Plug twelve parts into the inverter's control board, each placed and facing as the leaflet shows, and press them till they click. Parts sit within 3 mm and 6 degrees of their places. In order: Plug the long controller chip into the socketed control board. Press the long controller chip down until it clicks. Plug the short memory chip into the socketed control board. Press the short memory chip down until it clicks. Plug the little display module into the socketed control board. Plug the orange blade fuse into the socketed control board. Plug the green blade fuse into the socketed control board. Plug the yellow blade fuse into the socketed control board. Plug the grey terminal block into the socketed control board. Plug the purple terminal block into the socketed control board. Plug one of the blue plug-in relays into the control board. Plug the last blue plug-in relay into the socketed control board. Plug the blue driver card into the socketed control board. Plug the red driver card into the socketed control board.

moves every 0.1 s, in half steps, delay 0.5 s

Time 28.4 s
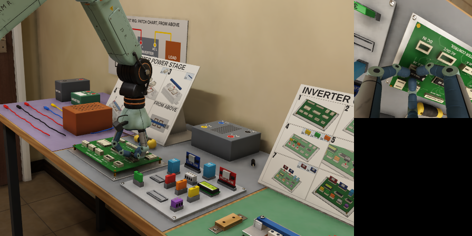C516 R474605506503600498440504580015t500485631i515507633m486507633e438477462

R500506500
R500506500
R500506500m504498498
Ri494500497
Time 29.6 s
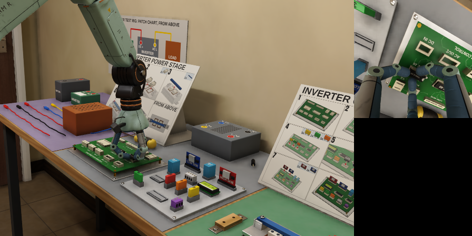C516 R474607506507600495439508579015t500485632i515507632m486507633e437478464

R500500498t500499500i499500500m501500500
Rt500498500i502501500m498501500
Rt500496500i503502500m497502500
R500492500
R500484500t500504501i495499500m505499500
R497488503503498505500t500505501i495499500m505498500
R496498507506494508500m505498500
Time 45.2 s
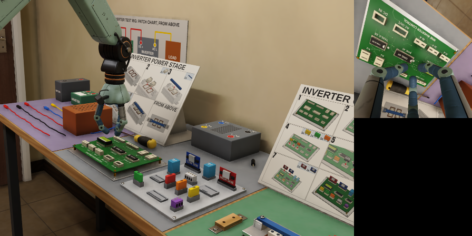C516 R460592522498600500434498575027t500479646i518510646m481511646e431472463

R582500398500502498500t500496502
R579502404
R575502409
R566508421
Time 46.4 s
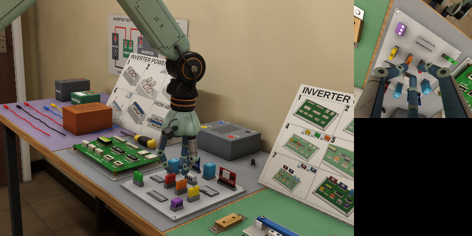C516 R508596465499600501435499576024t500480647i517510647m483510647e452473439

R500514500
R500520500
R500520500
R500516500
R500512500t500505500i496497500m504497500
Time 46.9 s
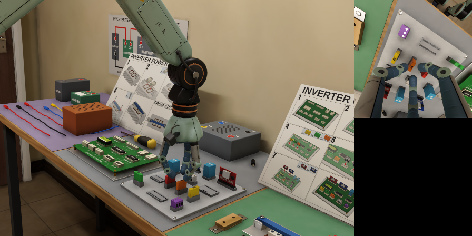C516 R508597465500600500435500576024t500480647i517510647m483510647e453473439

R500508502
R500506502t500505500i495497500m505497500
Rt500505500i495497500m505497500
Rt500501500i495497500m505497500
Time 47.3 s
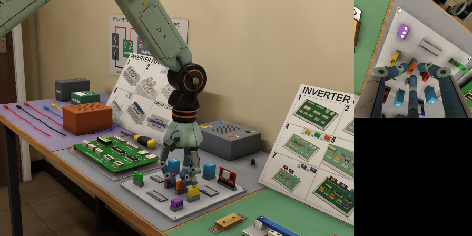C516 R508602464500600500435500576024t500480647i517510647m483510647e454476440

Ri499500500m505497500
Rm506496499
Rt500506497i493496496m506496496
Rt500517492i481488488m517489488
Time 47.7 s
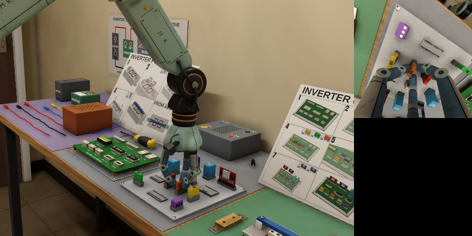C516 R508603465500600500435500576015t500484647i514508647m486508647e455476441

Rt500526485i471483478m526484478
Rt500527483i472482475m528482474
Ri474483477m527482475
hold
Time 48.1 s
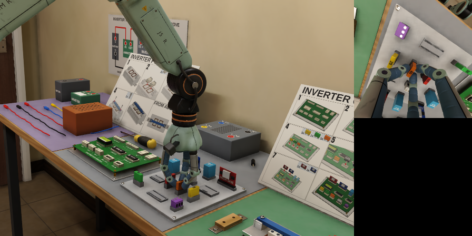C516 R508603465500600500435500576011t500484647i512508647m491506648e455476441

R500496500
R500480500t500525484
R498462501500502500500
R485448513500510500500
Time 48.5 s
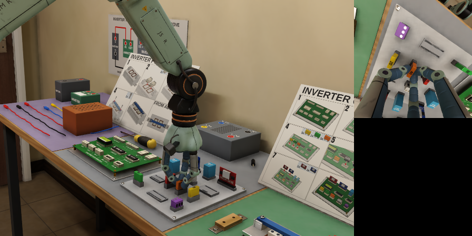C516 R508603465500600500435500576003t500487646i505506644m494506645e455476441

R466444529500522500500i475482477
R442458552500540500500
R421478571500554502500
R411492579500564502500
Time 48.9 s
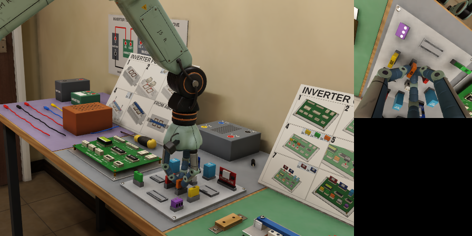C516 R508600465500600500435500576003t500487646i505506644m494506645e453474440

R408498581500574500500
R409500579500578500500
R408500581500580500500
R410500581500580500500
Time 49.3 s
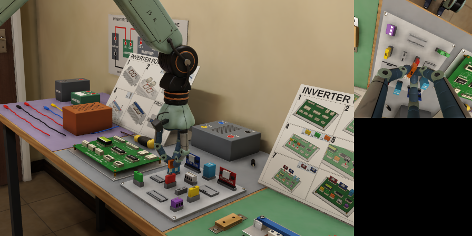C516 R498590473500600500454500589003t500487646i505506644m494506645e443467442

R410502581501578502500
R414502576501570502500
R420504569500560500500
R432510560500546500500
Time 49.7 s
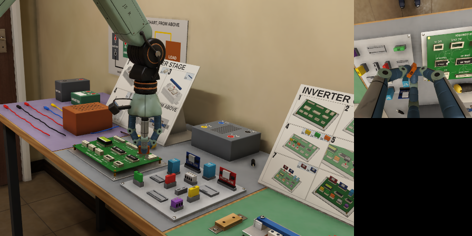C516 R478590490501600500507500600003t500487646i505506644m494506645e434464450

R447516549502532500500
R468524531502520500500
R484526515502512500500
R493518504
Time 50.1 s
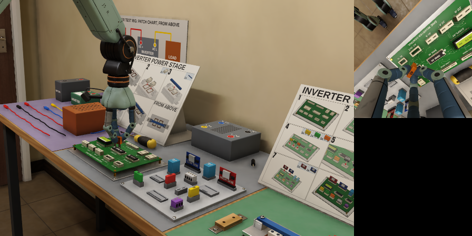C516 R458590508500600499559500581003t500487646i505506644m494506645e426465457

hold
hold
hold
R502502499501500504500
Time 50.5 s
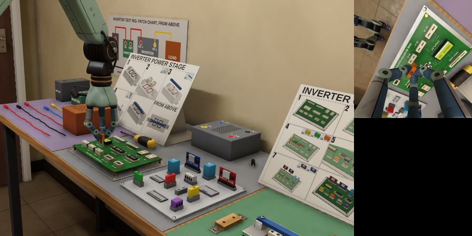C516 R448594517501600499575500566003t500487646i505506644m494506645e424469463

R502504499500500508500
R502504499500500508500
R500506498500500508500
R500506498
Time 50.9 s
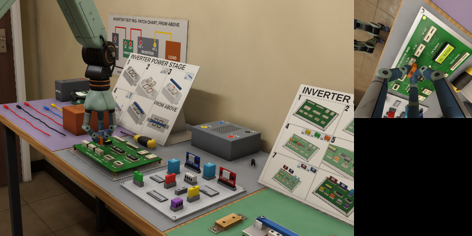C516 R448595517500600500576500566003t500487646i505506644m494506645e424469463

R500508498
R500508500
R500506500
R500506500
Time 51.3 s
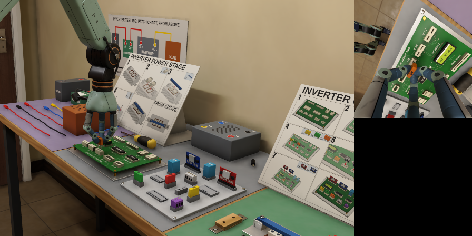C516 R448597517494600500576504565003t500487646i505506644m494506645e426470464

R500508500
hold
hold
R500510500t500529481i471480471m530480470
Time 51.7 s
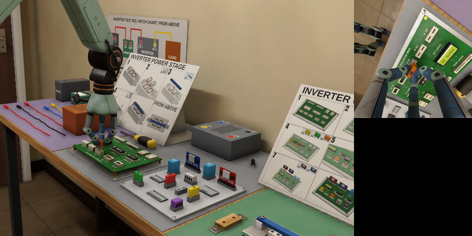C516 R448598516494600500575505565003t500487646i505506644m494506645e427471464

R500516500t500534474i466477461m535477460
R498520500t500535473i465477459m536476458
R498520500
R498524500
R500528500
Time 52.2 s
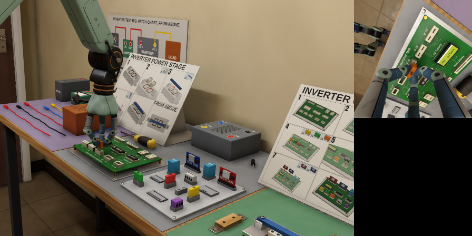C516 R448598516494600500575505565003t500487646i505506644m494506645e427471465

R500532500
R500528500i466476460
R500530500
R500530500498500501500
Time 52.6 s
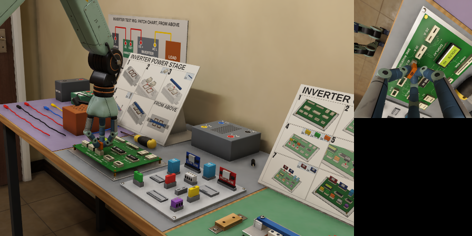C516 R448600516494600501575504565002t500488645i504506644m495506644e427472465

hold
R500528500
R500526500t500527482i472480472m530480471
R500514500t500510495i489492492m512492492
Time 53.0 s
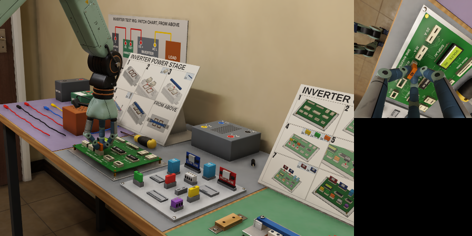C516 R448601516494600501575504566002t500488645i504507643m495506644e427473466

R500504500t500499500i501500500m499500500
R500502500t500497500i502501500m498501500
Rt500497500i502502500m497502500
hold
hold
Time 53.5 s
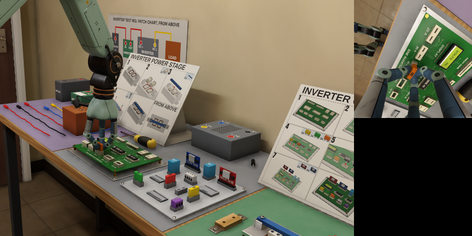C516 R448601516493600500575505566002t500488645i504507643m495507644e427473466

R500482500
R503462497t500497500i505502500m495502500
R518458476500500498500t500497501i508502502m493502501
R539464450i509501502m493501501
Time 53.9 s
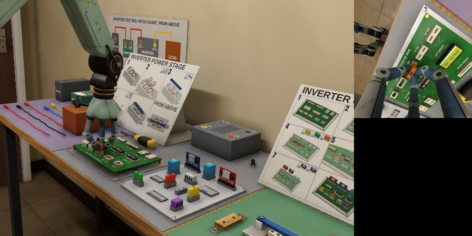C516 R448601516493600500575505565009t500484645i507508644m492508645e427473466

R557476427499500498500t500498501m495501501
R566490413499500496500i504500501m497500501
R572498406
R572500408499500496500
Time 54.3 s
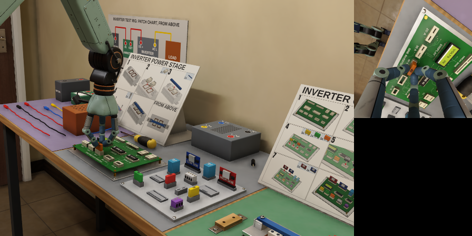C516 R448596516494600500575505565013t500482645i509509644m490509645e426469462

R569502412499500496500
R563504417499500496500m499500500
R554510431
R542516444499500498500
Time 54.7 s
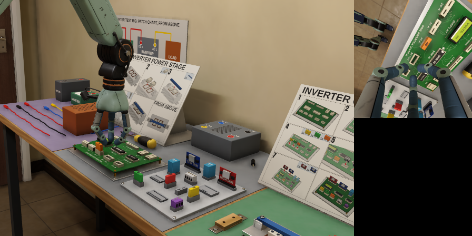C516 R462592499496600500576503565023t500480646i516510646m483510646e431464452

R527522465
R512524484499500498500
R506518493
R502506499
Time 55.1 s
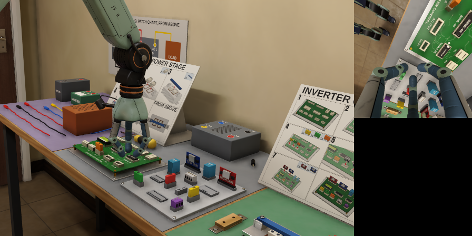C516 R477592480498600500576501565024t500480646i517510646m483510646e436463444

hold
hold
R498506500
R498514500
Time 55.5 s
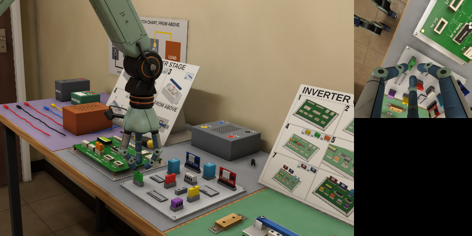C516 R482597474499600500576501566024t500480646i517510646m482510646e440465444

R498518500
R500520500
R500516500
R500512500t500504500i497498500m504498500
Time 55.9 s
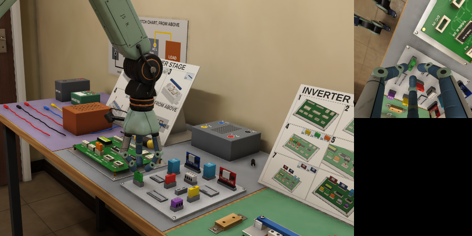C516 R482598473500600500576500565024t500480646i517510646m482510646e440465444

R500508500
R500506500t500504500m504498500
Rt500504500i497498500m504498500
Rt500504500i497498500m504498500
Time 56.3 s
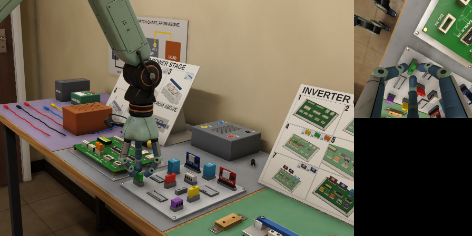C516 R482602473500600500576500565024t500480646i517510646m482510646e442467445

Rt500505500i497498500m504497500
Rt500499500i501500500m505497500
Rm505496500
Rt500506497i494496497m506495496
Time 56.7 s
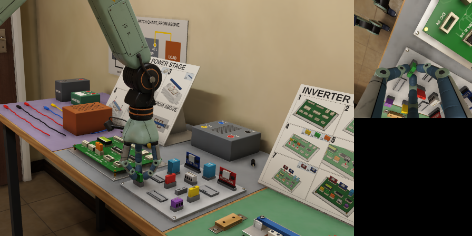C516 R482603473500600500576500565016t500484646i514508646m486508647e443468446

Rt500518491i481489489m516489488
Rt500527485i472484479m525484478
Rt500528483i474483479m525482477
Rt500526484i476483479m525482477
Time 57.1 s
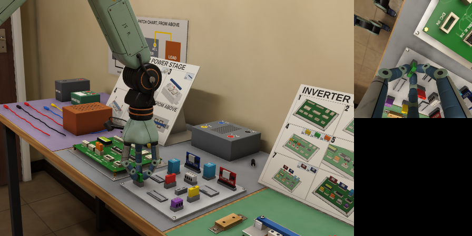C516 R482603473500600500576500565013t500484647i513508647m490507648e443468446

R500496500
R500480500
R500462502
R488444516
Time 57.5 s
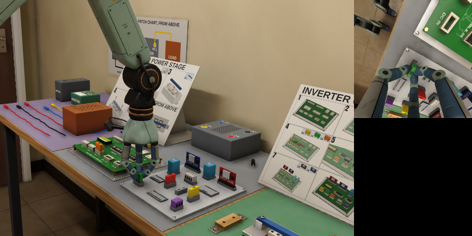C516 R482603473500600500576500565003t500488646i505507643m495507644e443468446

R473438535
R452452562
R434474585
R426490595
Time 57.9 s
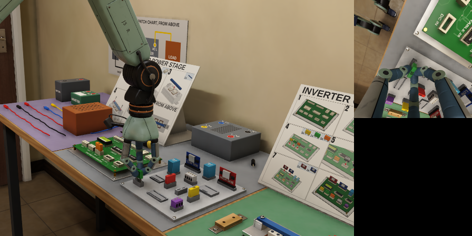C516 R481599474500600500576500565003t500488646i505507643m495507644e440466444

R423496597
R423500597
R426502595502502500500
R428504592
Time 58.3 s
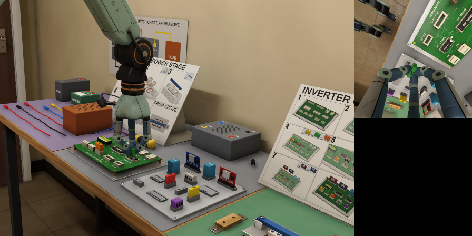C516 R472589486500600500576500565003t500488646i505507643m495507644e431461446

R434506585
R444514571
R456522555
R476530531
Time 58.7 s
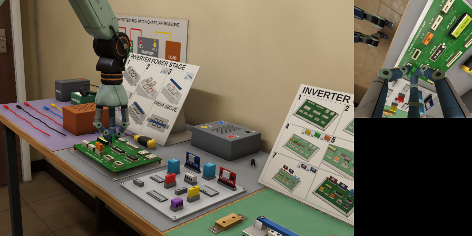C516 R454588507500600499576500565003t500488646i505507643m495507644e425463455

R491532510
R500520500
hold
hold
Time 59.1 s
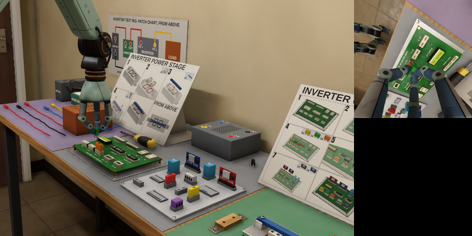C516 R442591523500600499576500565003t500488646i505507643m495507644e420468465

hold
R502504500500496508500
R502506500498494516500
R502508500497494512500
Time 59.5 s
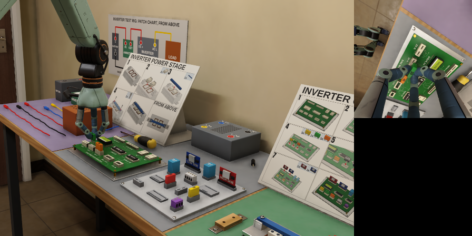C516 R441596524500600500576500565003t500488646i505507643m495507644e421471467

R500506500499498504500
R500506500
R500506500
R500506500
R500506500
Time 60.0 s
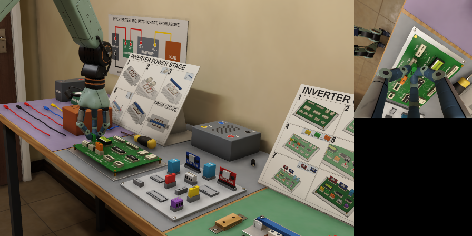C516 R441596524493600499574506567003t500488646i505507643m495507644e423473468

R500506500
hold
hold
R500508500t500529480i473481474m529480471
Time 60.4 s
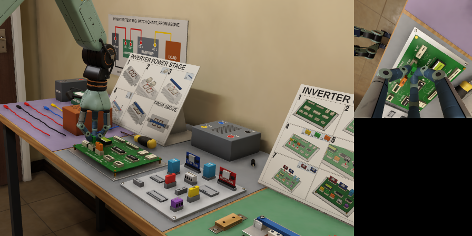C516 R441598525492600499574506567003t500488646i505507643m495507644e423473469

R500514500t500534474i468478465m534477462
R500518500t500535473i467477463m535476460
R500520500m535476459
R498522500
R498526500
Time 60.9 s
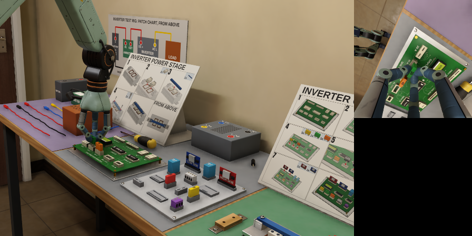C516 R441598525492600499574506567003t500488646i505507643m495507644e424474469

R500530500m535476460
R500532500
R500526500
hold
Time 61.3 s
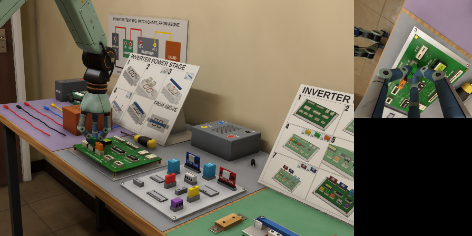C516 R441600525492600499574506567003t500489645i504507643m495507644e424475470

hold
R500514500t500519489i481486484m521485483
R500504500t500501500i499500500m501500500
R502502500t500498500i501501500m499501500
